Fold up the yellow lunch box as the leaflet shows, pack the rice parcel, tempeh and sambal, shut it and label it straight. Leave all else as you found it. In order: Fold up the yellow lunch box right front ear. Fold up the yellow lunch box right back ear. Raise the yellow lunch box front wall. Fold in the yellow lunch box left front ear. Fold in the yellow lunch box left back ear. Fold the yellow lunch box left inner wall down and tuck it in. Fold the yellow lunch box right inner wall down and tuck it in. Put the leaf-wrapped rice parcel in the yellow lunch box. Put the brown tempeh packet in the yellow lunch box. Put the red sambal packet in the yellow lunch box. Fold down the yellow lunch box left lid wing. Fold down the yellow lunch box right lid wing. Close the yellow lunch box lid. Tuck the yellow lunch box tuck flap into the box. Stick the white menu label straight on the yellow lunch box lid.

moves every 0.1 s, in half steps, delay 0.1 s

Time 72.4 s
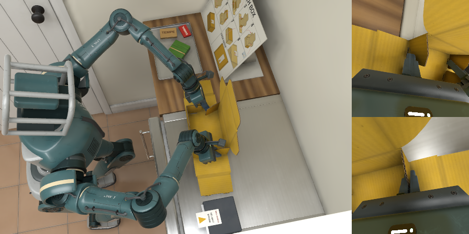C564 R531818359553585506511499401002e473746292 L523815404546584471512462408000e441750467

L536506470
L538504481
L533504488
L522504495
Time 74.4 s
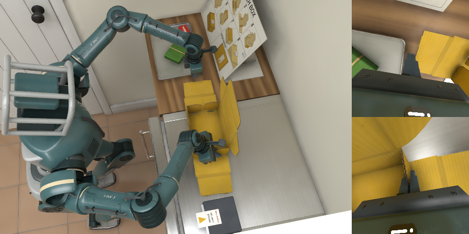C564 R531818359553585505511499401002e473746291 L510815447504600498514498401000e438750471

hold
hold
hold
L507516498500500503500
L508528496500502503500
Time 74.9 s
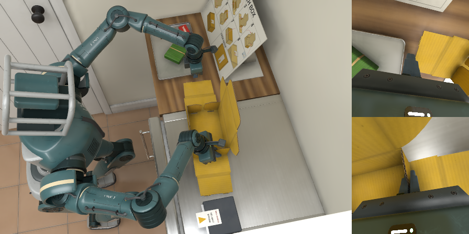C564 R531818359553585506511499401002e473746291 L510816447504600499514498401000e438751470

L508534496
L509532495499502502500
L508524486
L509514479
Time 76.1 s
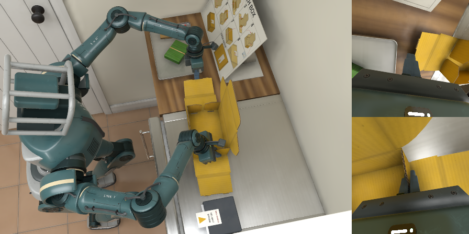C564 R531818359553585505511499401002e473746291 L512812442508593465512465407000e435757477

L512470440448500494500
L510464439453500495500
L511454435470500496500
L512454430486500499500e511484486
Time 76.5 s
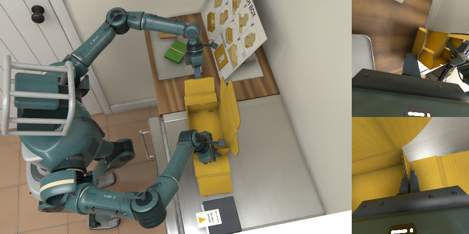C564 R531818359553585505511499401002e473746291 L513803430511578438510437423000e434762479

L512460433
L511472448
L506486469
L504498488
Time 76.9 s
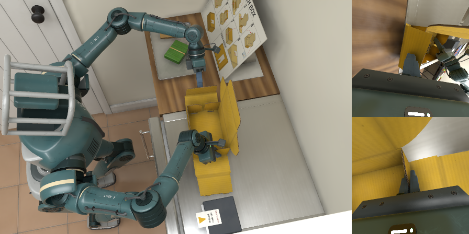C564 R531818359553585505511499401002e473746292 L514796419511576436510436424000e436758476

hold
hold
L507504488500500500540
L510504477500500500540
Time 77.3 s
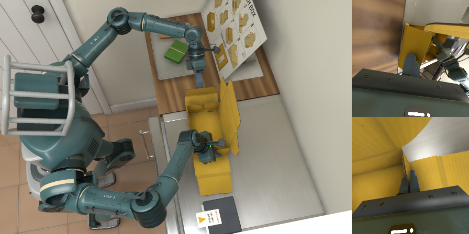C564 R531818359553585505511499401002e473746291 L514795418511576436510435424000e437758475

L511504470502502501540
L511506470502502501540
L511510470500500500540
L511514470499498502533
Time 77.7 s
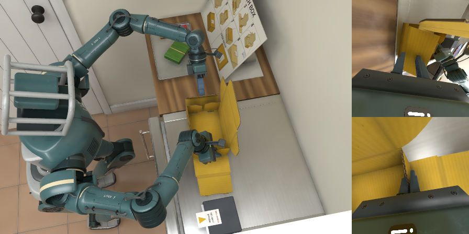C564 R531818359553585505511499401002e473746292 L515795413510577437509436424032e439758473

L511518467e511498486
L510524465500500500500e511498486
L509534466
L508542471504500501500
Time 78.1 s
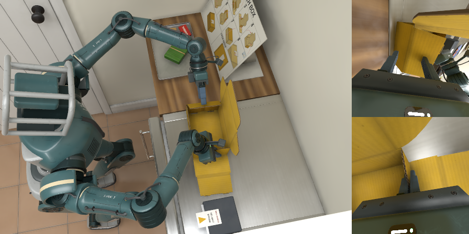C564 R531818359553585505511499401002e473746292 L516800405511576436509435424061e442758470

L511538480518496497500
L514530486535492492500
L516522490544488486500
L518524494547488483500e504438457
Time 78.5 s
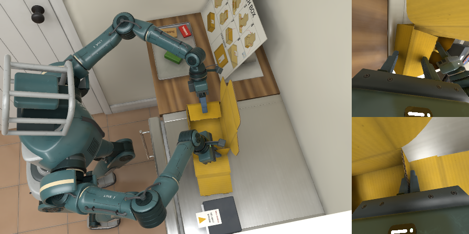C564 R531818359553585505511499401002e473746292 L518805401519587454510452413060e443752465

L520524498547490479500e503438451
L523526500546490478500e505442443
L524528502544492474500e508454442
L526530503542494472500e510474449
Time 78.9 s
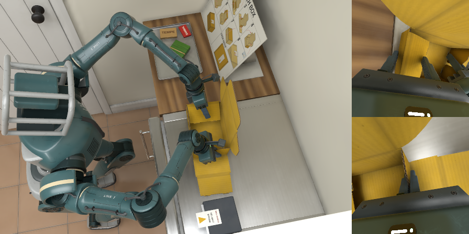C564 R531818359553585505511499401002e474746292 L521810401538592487511482402060e445740453

L524534502536496475500e514494460
L523532500527498478500e516506470
L517522501516500487500
hold
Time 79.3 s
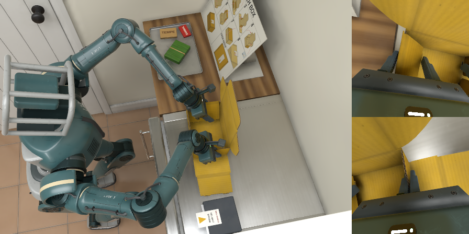C564 R531818359553585505511499401002e473746292 L525815401551586505512499401060e447740447

hold
hold
L503504505500498500460
L504506511500498500460e500508513
L503504515500498500460e499514520
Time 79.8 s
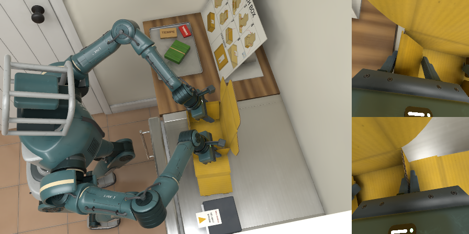C564 R531818359553585505511499401002e473746292 L525815402552585506512500401054e447741448

L503504512500500500460e498512519
L502504514e496506515
L503504512e496504512
L502506514
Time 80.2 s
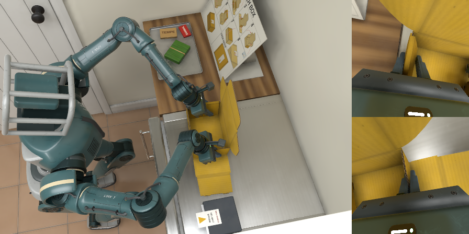C564 R531818359553585505511499401002e473746291 L525815405553585506512499401026e447742451

L503508510
L503508505503500502497
hold
hold
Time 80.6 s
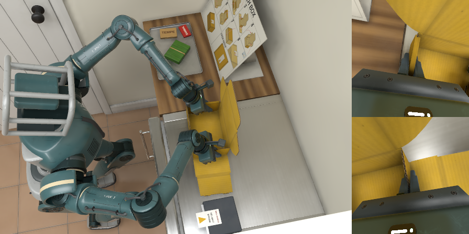C564 R531818359553585505511499401002e473746292 L524815407553584506512499401009e446743453

L502518504
L500530503
L500542503
L502552504
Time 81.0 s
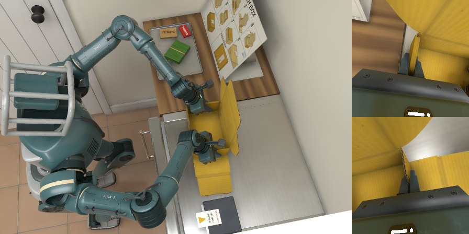C564 R531818359553585505511499401002e473746292 L524815407554584506512500401009e446743453

L502550504e512524502
L502542504502498504503
L502542504500500503497
L502540504500500503497
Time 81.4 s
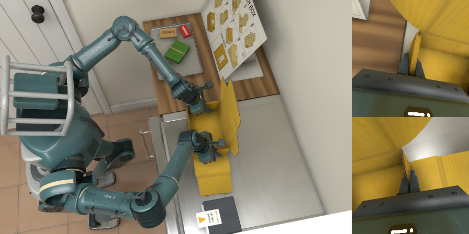C564 R531818359553585505511499401002e474746292 L524817407553585506512499401010e447745454

hold
hold
R502536497499500504510
R506516499500500510507
R506508502501500508500
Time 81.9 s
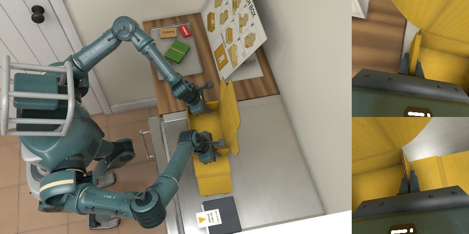C564 R531818359550586506512500401009e474747292 L524817407552585506512499401009e446745454

R507504501
R510488500499500504500
R510468500497500508500
R500444500497500510500
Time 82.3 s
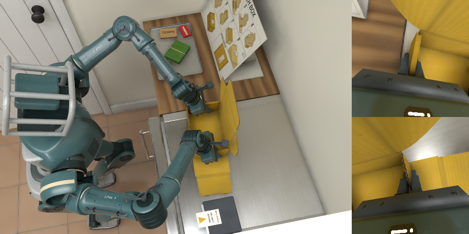C564 R532816359546589506512500401008e473746292 L524817407552585506512499401009e446745454

R487430494498500512500
R481426485499500517500
R478434473497500526500
R484470449497500536500 L505530504
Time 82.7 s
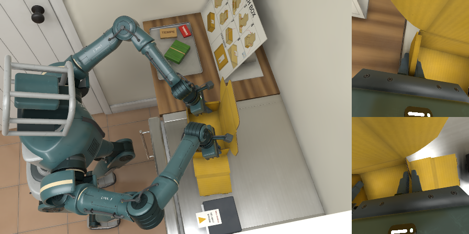C564 R528801357536593505512500401008e470741289 L524817407552585506512499401009e446745454

R492506427496500543500 L505524504
R495536417496500543500 L504522508
R497550421497500533500e504528473 L503522515
R501558432498500519500 L502522527
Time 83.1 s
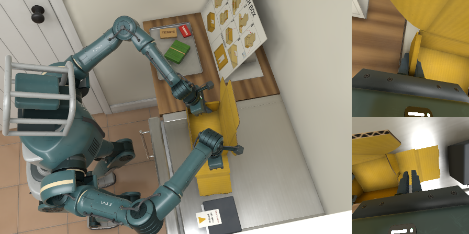C564 R525802341508600503512502401008e471747283 L524817407552585505512499401009e446745455

R504562444 L499522537
R506554457 L496522540
R505542468 L496522543
R502524484 L496522543
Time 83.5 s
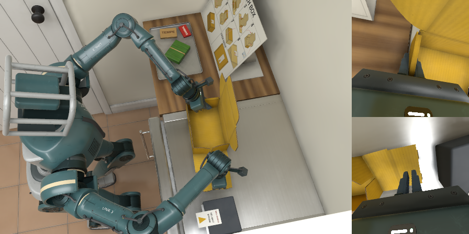C564 R526813330503600502512502401008e470752276 L524817413552585506512499401009e444745459

L496522540e489522533
L497522533e493526528
R503502502 L498524524
L500530513
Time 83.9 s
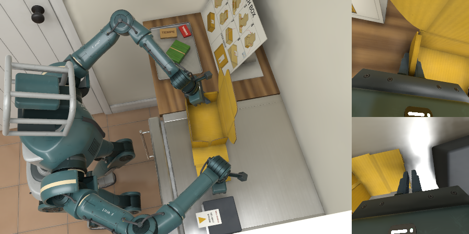C564 R526815329503600502512502401008e470752276 L523817419552585505512499401009e442748464

L501536508
hold
hold
hold
hold
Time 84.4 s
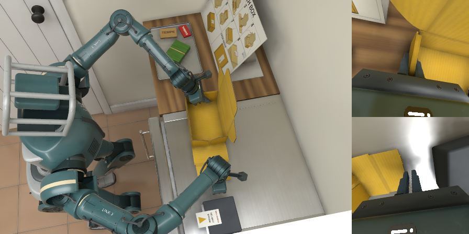C564 R526815329503600502512502401008e470752276 L523817419552585506512499401009e442748464

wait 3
R503512502500500500492
R502524504
R503532502
R503530505
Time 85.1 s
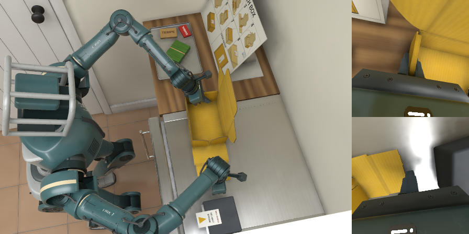C564 R526819329503600502512502401000e471754276 L523817419552585506512499401009e442748464

R502522514
R500510523
R498508524503498502500
R501502518506498502500
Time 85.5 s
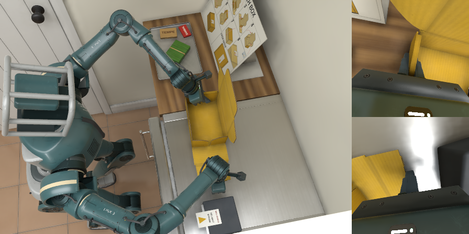C564 R526820330503600501512501401000e472754278 L523817419552585506512499401009e442748464

R500488516516500502500
R500472516527500504500
R499464520540500504500e483508461
R499466527547500505500e482516458
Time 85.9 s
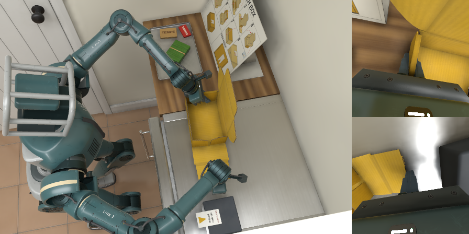C564 R526816331501599514511514402000e470755275 L523817419552585506512499401009e442748464

R498470534552498506500e486524463
R496472543553498507500e488532467
R495466555551500507500
R493458561546500506500
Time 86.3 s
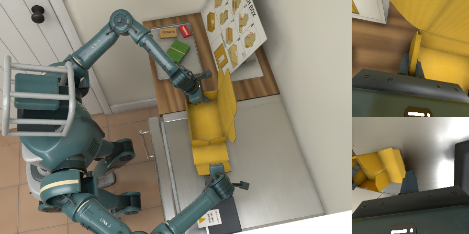C564 R525808339497585552510552415000e466761265 L523817419552585506512499401009e442748464

R492452568532500505500
R492452571516500502500
R494458569
R495470555
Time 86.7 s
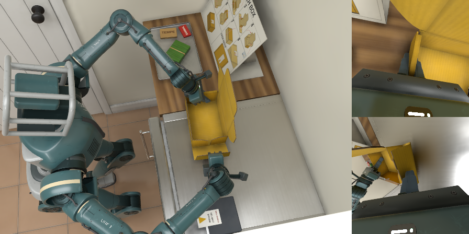C564 R523798353496576564509564424000e468761268 L523817419552585506512499401009e442748464

R498486532
hold
R503504502
hold
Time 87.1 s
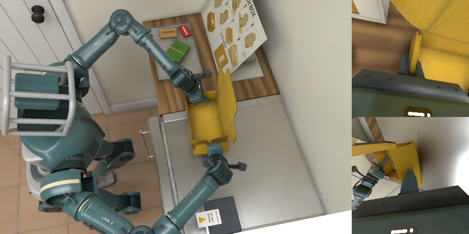C564 R522795356496576564509564424000e469760270 L523817419552585506512499401009e442748464

R503504505499500502540
R502502514499500502540
R500502523500500500540
R499502527500500500540e504490514
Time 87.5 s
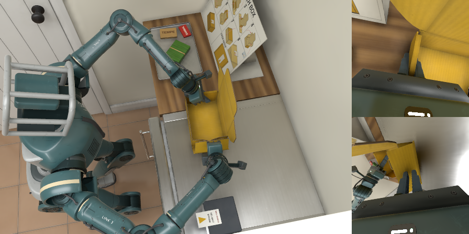C564 R522795359496577564509564424018e470759271 L523817419552585506512499401009e442748464

R498504532500500500540
R499506533500500500533
R499512533
R498518534
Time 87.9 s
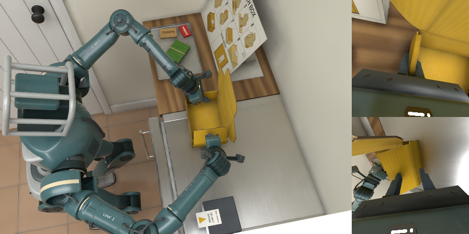C564 R521796365496576564509564424054e471758275 L523817419552585506512499401009e442748464

R500522536
R499532533
R499542530496500499500
R504538524483504492500
